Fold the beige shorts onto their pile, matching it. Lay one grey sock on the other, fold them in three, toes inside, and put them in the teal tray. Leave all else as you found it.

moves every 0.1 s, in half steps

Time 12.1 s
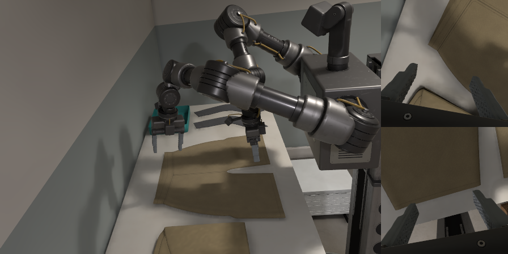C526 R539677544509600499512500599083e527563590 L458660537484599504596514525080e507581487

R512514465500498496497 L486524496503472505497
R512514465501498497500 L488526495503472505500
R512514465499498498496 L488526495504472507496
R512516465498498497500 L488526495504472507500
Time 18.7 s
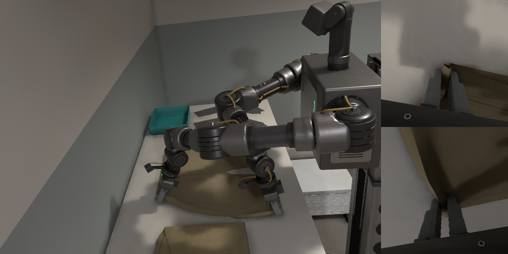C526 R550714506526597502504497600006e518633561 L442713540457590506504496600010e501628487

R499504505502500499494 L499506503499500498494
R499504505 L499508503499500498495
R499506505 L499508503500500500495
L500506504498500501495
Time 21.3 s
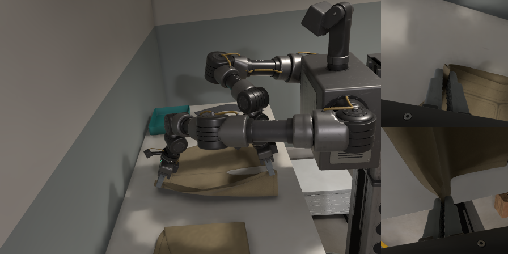C526 R550688528525597501504498600004e512601582 L443702546456590508505494600008e501620490

R500472537 L501484513501498502500
R500472539500500500500 L501486513
R500472539498500501500 L501486513501500502500
R501474541 L501486513
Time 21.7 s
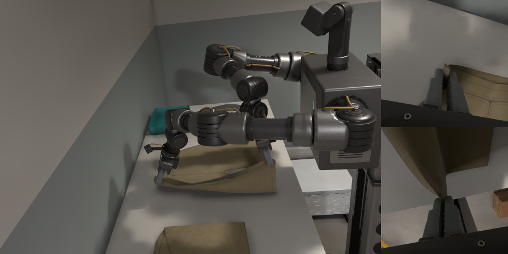C526 R550682536524597500504499600004e512596591 L443698549455589508504493600008e501619492

R501474541499500503500 L502486515501500502500
R502476543 L502486515
R500478544 L502486515501500502500
R500478544500500500500 L500486516
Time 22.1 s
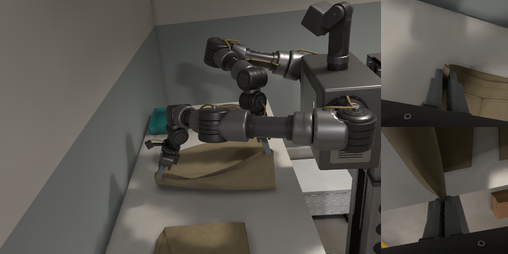C526 R550676547522597500504499600004e514592601 L443695553455589509505492600008e502617495

R500480544498500501500 L500486516501500502500
R501482541 L502488515
R503486533e511480535 L503492512501500502500
R501492522501500502500 L502494508
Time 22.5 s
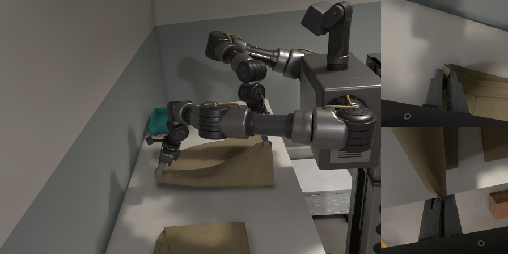C526 R550672555521598499505500600004e516588611 L443693556454588510505492600008e503616497

R502496511
hold
hold
L498500501
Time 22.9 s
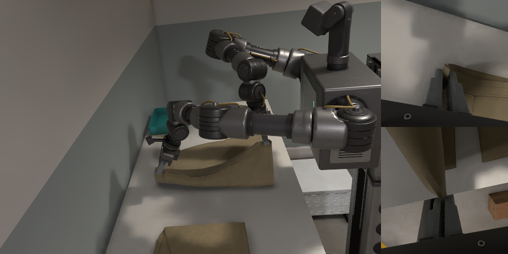C526 R550672556521598499505500600004e516587612 L443693556454588510505491600008e503616497

hold
R500500500
hold
hold
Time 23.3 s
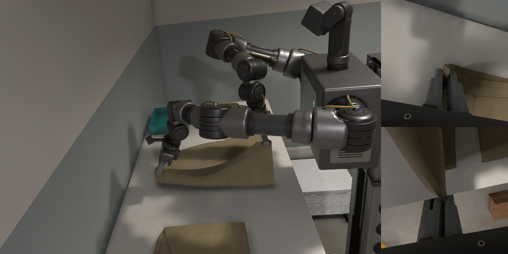C526 R550672556521598499505500600004e516587612 L443693556454588510505491600008e503616498

hold
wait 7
R499500498 L500498496 B500500499
B500500497
R501498497500498500500 L500500496 B500500495
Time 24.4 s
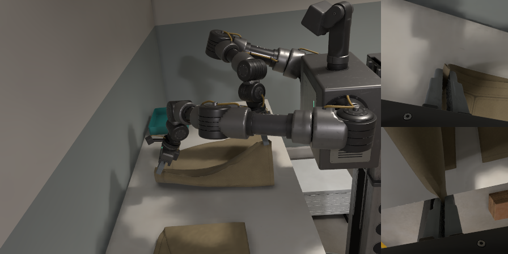C526 R550672556521598499505500600004e517587612 L443692556454588510505491600008e503616497

R501498497 L501500495500498500500 B500500493
R498500497500498500500 L499500491 B500500492
R498500497 L497500488500498500500 B500500491
R499500494500496500500 L496500481500496500500 B500500489
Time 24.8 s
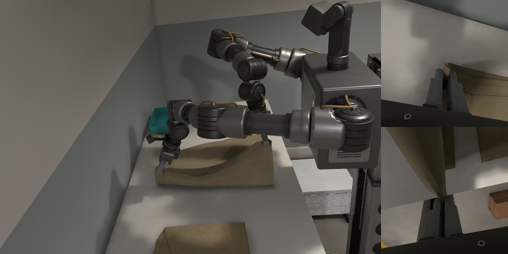C526 R551672556521598499506500600004e518587614 L444693558454588510506491599008e501616498

R497500490 L498500476500496500500 B500500487
R497500490500496500500 L497500474500496500500 B500500486
R496500489500496500500 L495498471500496500500 B500500485
R496500489500494500500 L495498468500494500500 B500500484
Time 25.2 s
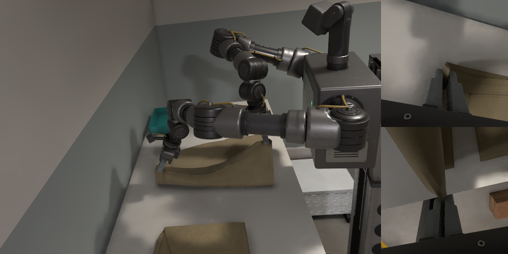C526 R551672557521598499507500600004e521587615 L444693560454588511507491599008e499616498

R495500487500494500500 L496500465500494500500 B500500483
R496498484500494500500 L494500462500494500500 B500500481
R496498484500494500500 L493500460500494500500 B500500480
R495500482498492501500 L493500456500492500500 B500500479
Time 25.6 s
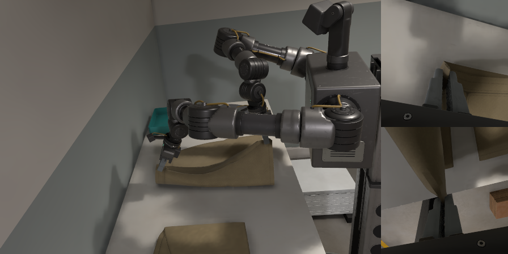C526 R551672558521598499508500600004e526587617 L444693562454588512508491599008e495615498

R493500483498492501500 L494500453500492500500 B500500479
R492500482500492500500 L493500451500492500500 B501500478
R494500481500492500500 L492500449500492500500 B501500477
R493500479500492500500 L491500448499492498500 B500500476
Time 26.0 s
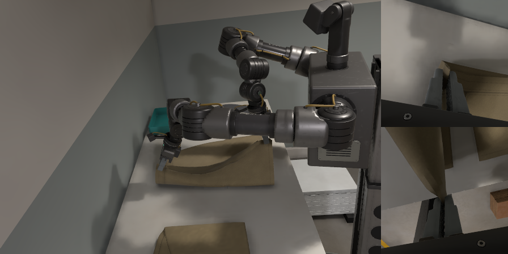C526 R551672558521598498508500600004e530587618 L444693563454588512508491599008e490615498

R493498479500492500500 L492498447499490498500 B500500476
R493498479500490500500 L492498447500490500500 B500500476
R493500479500490500500 L490500443498490501500 B500500476
R493500479500492500500 L489502441498490501500e492492458 B500500476
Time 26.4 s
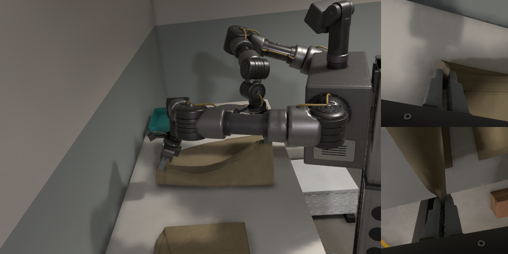C526 R552672558521598498508500600004e536586619 L445693564454588512509491599008e485615498

R490500478500492500500 L489500441500490500500 B500500476
R492500477500490500500 L492498442500490500500 B500500475
R493500479500490500500 L492498442500492500500 B500500476
R493500479500490500500 L490498443500492500500 B500500476
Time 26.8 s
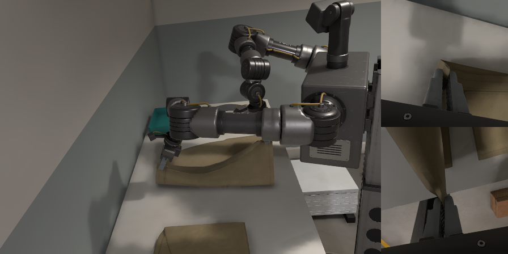C526 R552672558521598498509500600004e541586619 L445693564454588512509491599008e480614498

R492500477500492500500 L490500443500490500500 B500500477
R492498477498492501500 L490500443500490500500 B500500477
R491498480498490501500 L491500445500490500500 B500500478
R494500481500490500500 L491500448500490500500 B500500479
